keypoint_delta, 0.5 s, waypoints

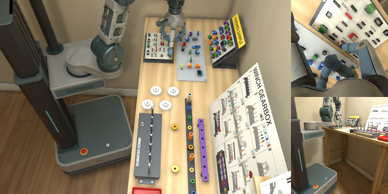R 131 854 1002, 0 100 0, 14 0 99, 80, tips 0 -123 138, 22 0 157, 0 -23 105, -22 0 157. Base. Camera 1725, -1 81 59, 100 1 0

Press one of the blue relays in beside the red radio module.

R596500465443500533554500466t500497497i500500500m500500500r499500499 B500500500
